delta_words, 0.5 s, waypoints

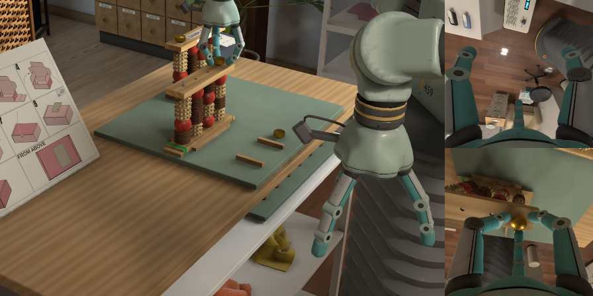R 13 632 1625, 0 100 0, 76 0 65, 35, tips 0 -26 146, 22 13 146, -22 12 146. L 199 516 759, 0 100 0, -19 0 98, 142, tips 0 82 147, 71 -41 147, -71 -41 147. Base. Camera 826, 2 48 88, 100 -3 0

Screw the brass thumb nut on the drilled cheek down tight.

R right 0 ccw 75 open 1t500500500i500499500m501500500 L right 0 B500500500
